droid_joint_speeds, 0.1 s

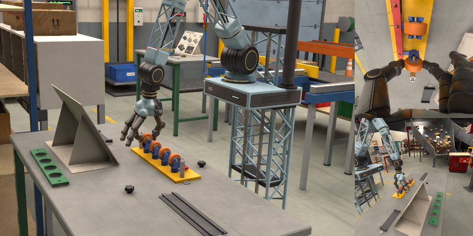R joints -16 34 -8 128 -5 19 14, 553 52 82, 1 -10 -99, 100 2 0, 37, tips 0 -32 175, 30 95 176, 0 28 178, -30 95 176. Torso joints 607. Base. Camera 1297 1668 645, -47 -85 -26, -88 47 3

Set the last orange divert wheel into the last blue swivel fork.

[0.00, 0.07, 0.00, -0.01, 0.00, -0.05, 0.00, 0.85, 0.000, 0.000, 0.000, 0.000, 0.000, 0.000, 0.000, 0.000, 0.000, 0.000, 0.000, 0.000, 0.000, 0.000, 0.000, 0.00]
